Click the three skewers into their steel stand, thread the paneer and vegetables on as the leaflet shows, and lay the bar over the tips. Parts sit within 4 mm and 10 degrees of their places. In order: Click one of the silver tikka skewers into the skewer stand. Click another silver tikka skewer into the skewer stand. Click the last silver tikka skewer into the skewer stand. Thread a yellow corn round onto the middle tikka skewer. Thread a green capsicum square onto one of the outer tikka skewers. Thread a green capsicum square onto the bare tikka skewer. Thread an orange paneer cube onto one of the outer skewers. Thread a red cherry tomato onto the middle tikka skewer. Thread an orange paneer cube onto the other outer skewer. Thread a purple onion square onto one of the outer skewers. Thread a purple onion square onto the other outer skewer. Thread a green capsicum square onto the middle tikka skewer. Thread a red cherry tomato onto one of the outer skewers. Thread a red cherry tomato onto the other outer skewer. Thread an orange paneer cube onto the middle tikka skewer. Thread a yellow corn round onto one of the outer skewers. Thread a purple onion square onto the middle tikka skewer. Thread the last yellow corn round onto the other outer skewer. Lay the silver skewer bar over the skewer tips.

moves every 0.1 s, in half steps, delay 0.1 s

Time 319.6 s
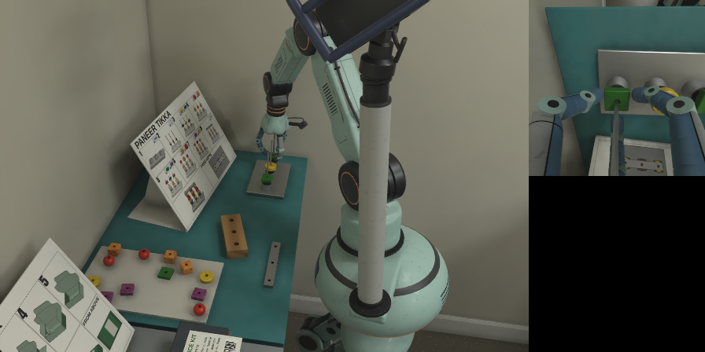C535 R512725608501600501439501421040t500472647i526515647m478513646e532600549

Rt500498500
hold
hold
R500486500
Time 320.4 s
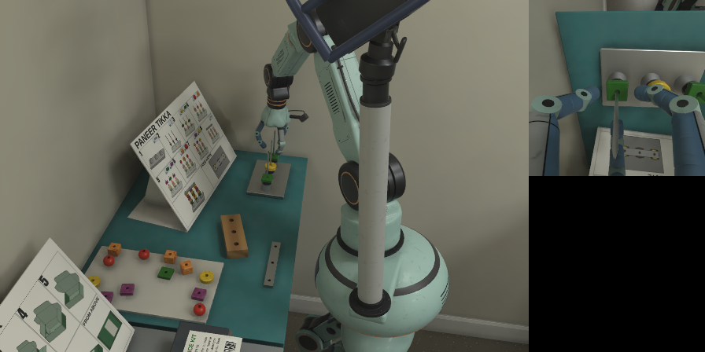C535 R512716608501600501439501421049t500467647i529516647m472516646e534597546

R495412492
R484428475
R471450454t500501500i499500500
R459478431t500504499i495497498m504498499
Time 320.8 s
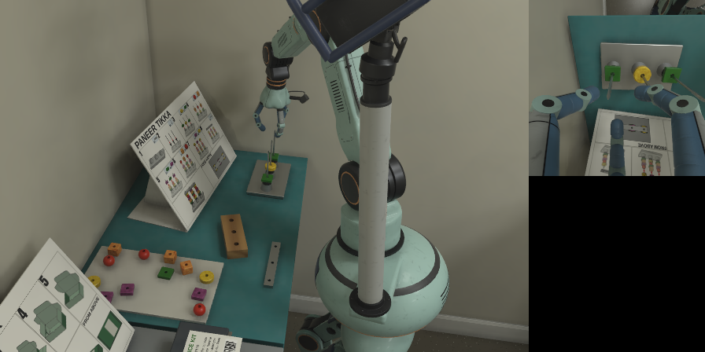C535 R510700604500600502439501421049t500467647i529516647m472516646e537590536

R450498416t500502500i498499500m502499501
R445510409t500503499i496498499m503498499
R445518409498500501500t500499501i501501501m499500501
R446526411t500500501m500500501
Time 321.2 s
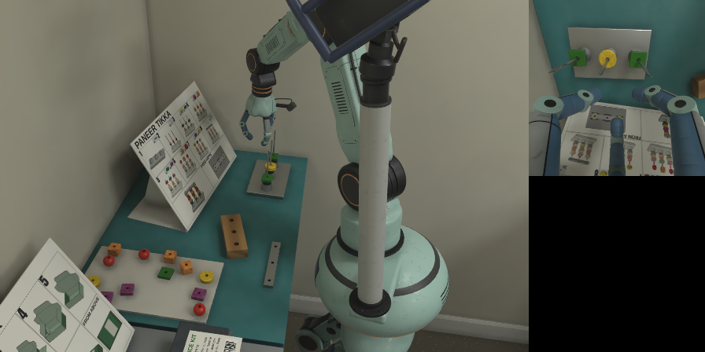C535 R499699585501600502439502421043t500471646i525514646m475515646e536585526

R447528413m499500501
R447530413
R447532413
R446532414
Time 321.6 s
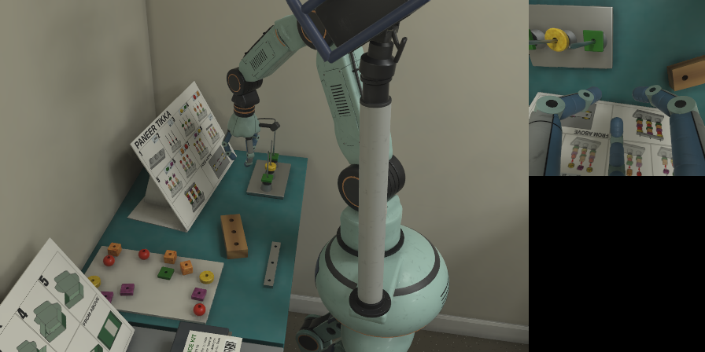C535 R487706566501600501439502421045t500470647i526515647m474515647e533584519

R446532414
R447534413497500502500
R448534414
R447534413
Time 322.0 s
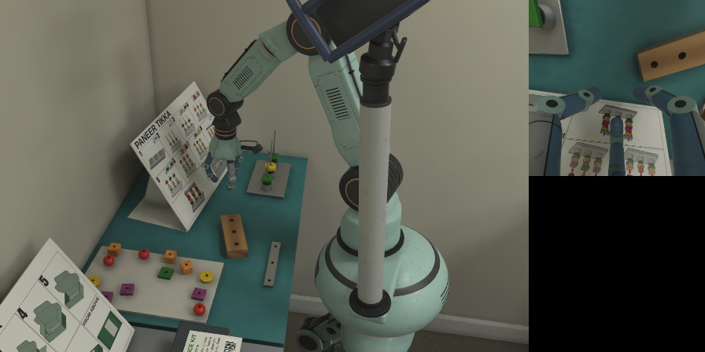C535 R475713546501600501439501421045t500470647i526515647m474515647e527586515

R447532413
R446532414
R446530414
R446530411
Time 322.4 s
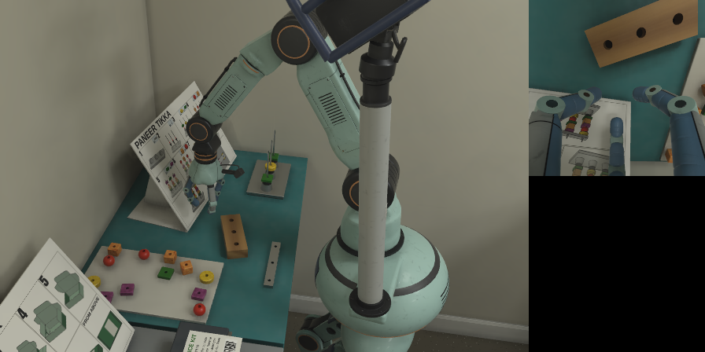C535 R463720527501600501439501421045t500470647i526515647m474515647e518589511

R446528411
R445524412
R445522412
R454516423
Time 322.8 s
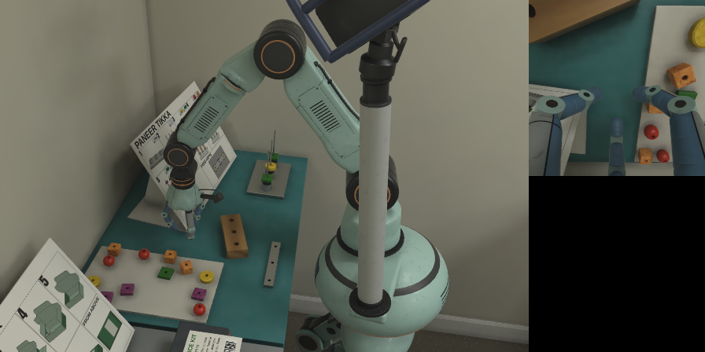C535 R451726508501600501439501421045t500470647i526515647m474515647e508595504

R462510436
R473506458
R485504476
R495500492498500501500
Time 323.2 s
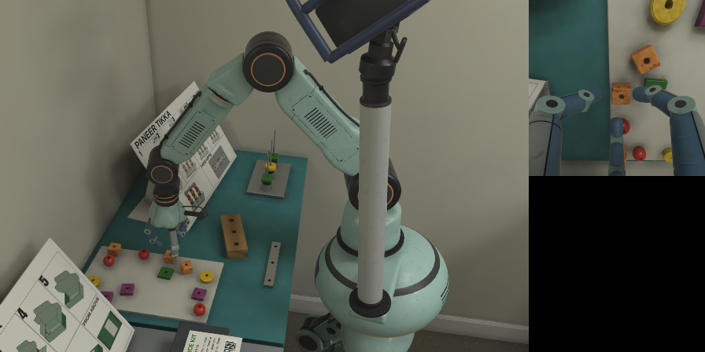C535 R444728495501600501439501421045t500470647i526515647m474515647e502599498

R499500498
R500500500
hold
R500502500
R502510499
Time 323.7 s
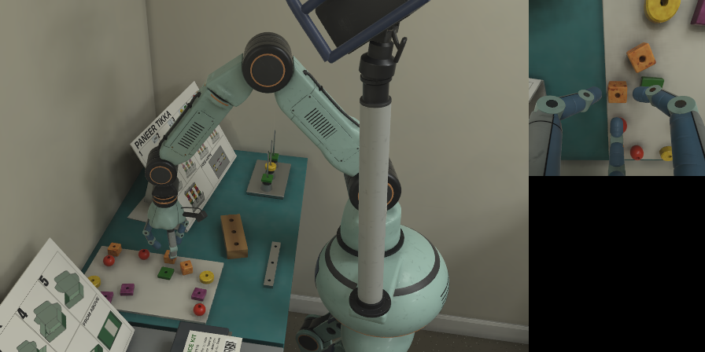C535 R444728495500600500439500421045t500470647i526515647m474515647e501600498

R503522498
R502528499
R500528500
R500522500
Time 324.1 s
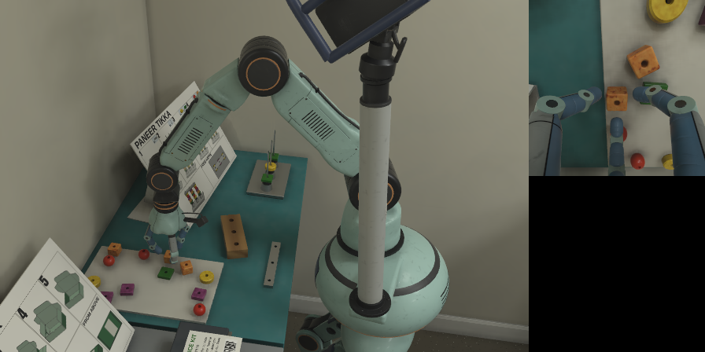C535 R444733494500600500439500421045t500470647i526515647m474515647e499602498

R500514500
R500506500
hold
hold
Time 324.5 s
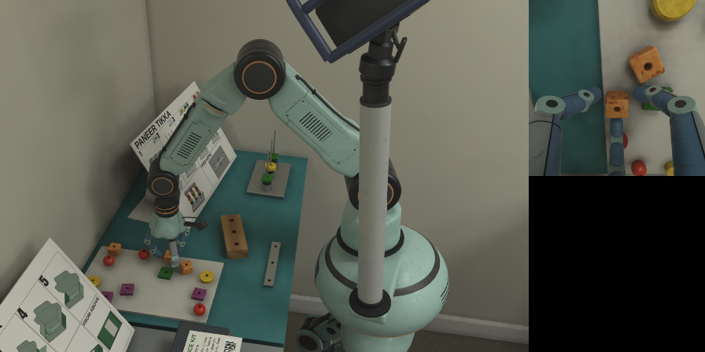C535 R444736494500600500439500421045t500470647i526515647m474515647e497604498

Rt500507500i495497500m505497500
hold
Rt500507500m505497500
Rt500507500i495497500m505497500
Rt500502500i499499500m505497500
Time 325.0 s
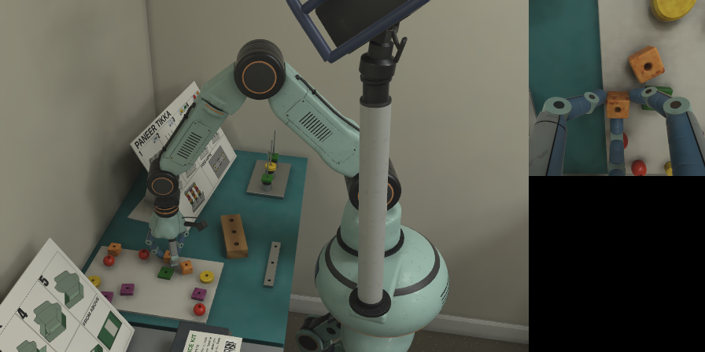C535 R444736494500600500439500421033t500477647i522513647m479512647e497604498

Rt500501499m505497500
Rt500505498i496497498m503498498
Rt500509496i491494496m506497496
Rt500510497i489494496m507496496
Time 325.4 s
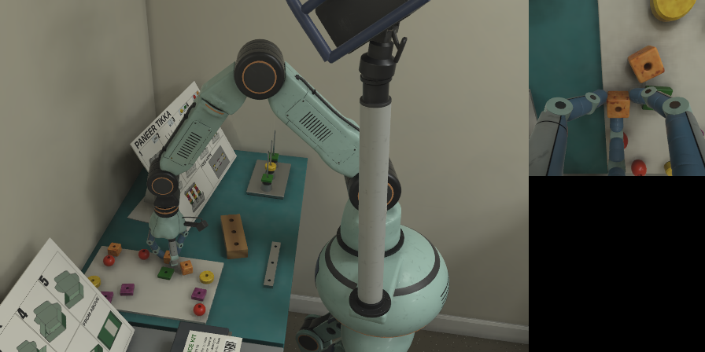C535 R444736494500600500439500421030t500479647i522513647m481511647e497604498

Rt500509497
hold
Ri491492496m507496497
R500496500
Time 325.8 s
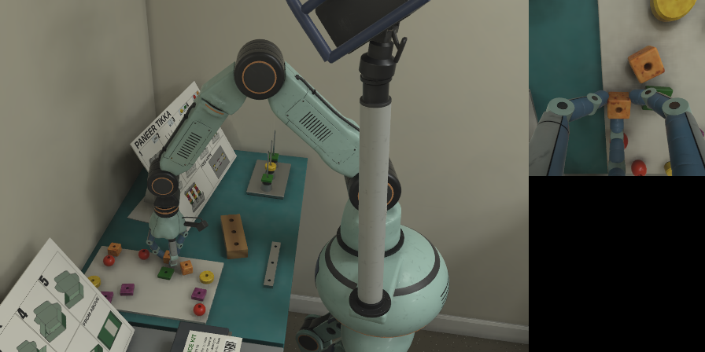C535 R444736494500600500439500421028t500480647i521514647m482511646e497604498

R500492500
R502488499
R506480506
R513468518
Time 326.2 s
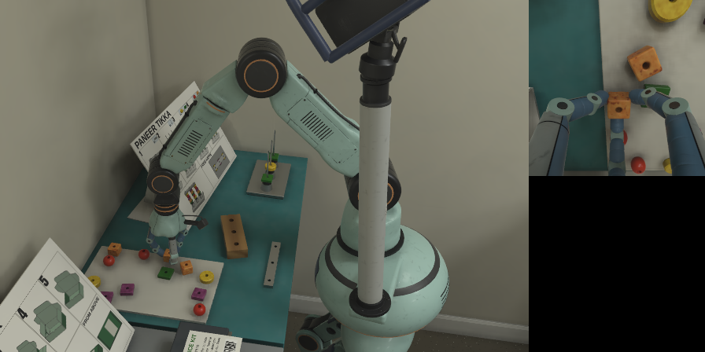C535 R444734494500600500439500421028t500480647i521513647m482511646e498603498

R527460535
R541454554
R551454567i490492496m508495497
R558456574t500509496i489491495m509495496
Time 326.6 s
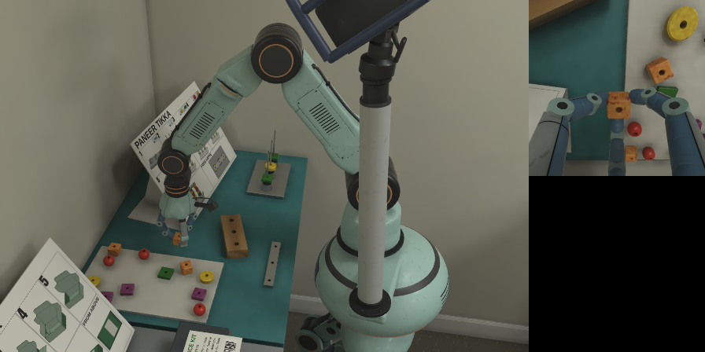C535 R451724504500600500439500421028t500480647i521513647m482511646e506596501

R560458576t500510496i488491494m510494496
R559460579i487490494
R560462580502502499500
R562464579i488490494
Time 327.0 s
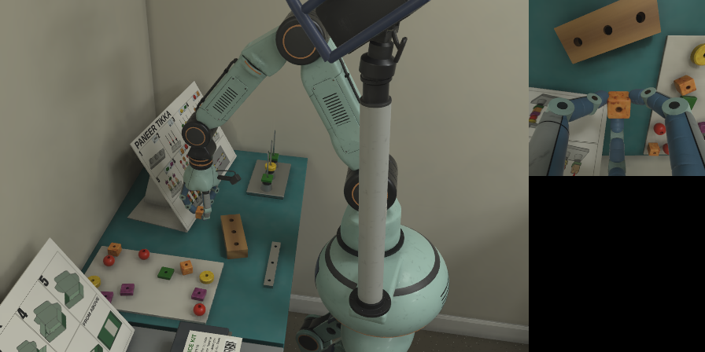C535 R464715521500600500439499421028t500480647i521513647m482510646e519588507

R562466579
R563468581
R560468580
R561468582
